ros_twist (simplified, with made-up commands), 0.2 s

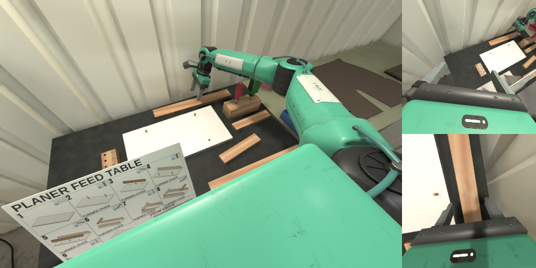R 741 -289 75, 2 34 -94, 100 -5 0, 75. L 512 402 454, 57 -41 -71, -58 -81 0, 110. Base. Head -25 55. Camera 121 -30 647, 52 -25 -82, -43 -91 0

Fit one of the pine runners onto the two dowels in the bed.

right_twist: {linear: {x: -0.003, y: 0.002, z: -0.047}, angular: {x: 0.00, y: 0.00, z: 0.04}}
right_gripper: {position: 0.072}
left_twist: {linear: {x: 0.000, y: 0.000, z: 0.000}, angular: {x: 0.00, y: 0.00, z: 0.00}}
left_gripper: {position: 0.110}
cmd_vel: {linear: {x: 0.000, y: 0.000}, angular: {z: 0.00}}
head: {pan: 0.00, tilt: 0.00}
